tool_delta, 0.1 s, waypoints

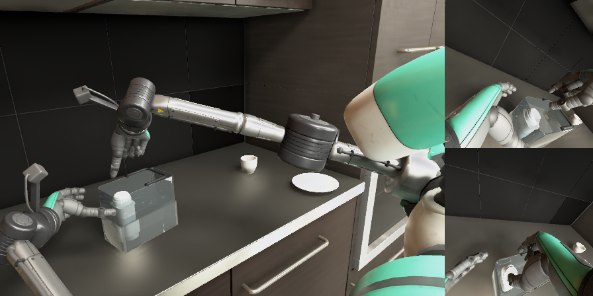R -256 267 683, -35 94 0, -15 -6 99, 31, tips 15 15 125, 15 79 126, 6 43 75, -10 41 66, -21 39 60. L -293 335 632, 62 34 70, 75 0 -66, 96, tips 15 25 116, 21 -117 117, 4 -119 118, -13 -119 114, -28 -112 97. Camera 467, -1 32 95, 100 3 0

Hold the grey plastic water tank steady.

R499500504500500500501t500500500i500500500m500500499r500499501l500500500 L503501533501500500500t500497502i500507504m500507504r500507505l500505504
